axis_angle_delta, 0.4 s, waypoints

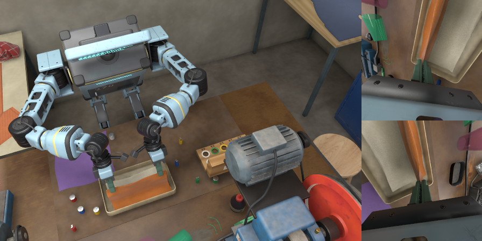R 660 -148 98, 42 0 -91, 91 -1 42, 3. L 663 52 101, 43 0 -90, -90 -1 -43, 2. Base. Camera 1292 -89 1239, -58 22 -78, 37 93 -1

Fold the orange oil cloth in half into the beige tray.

right position: -1.6 0.0 -1.3; rotation: 0.50 0.07 0.87 0.1; gripper: 0.4
left position: -1.6 0.0 -1.4; gripper: 0.0
base: 0.0 0.0 0.0
